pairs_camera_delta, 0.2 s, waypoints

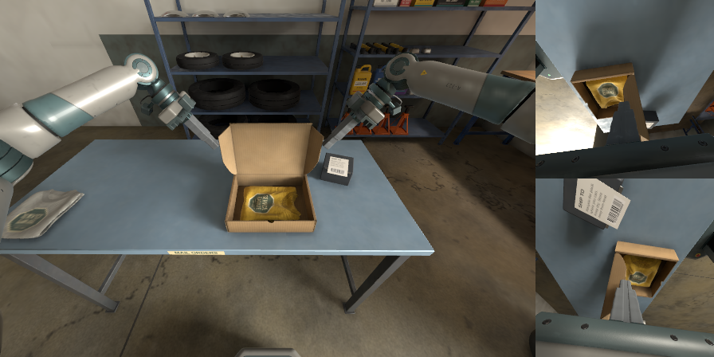R 195 -113 640, -57 61 55, 1 67 -74, 0. L -175 -112 639, 57 61 55, 0 -67 74, 0. Base. Head 0 42. Camera 578, 0 -74 -67

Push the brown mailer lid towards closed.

R: position x=-11 y=+2 z=-2 rotation rx=+0.0 ry=+0.0 rz=+0.1 grip=+1 | L: position x=+11 y=+2 z=-2 rotation rx=+0.0 ry=+0.0 rz=-0.1 grip=+1 | base forward=+0 left=+0 turn_left=+0.0
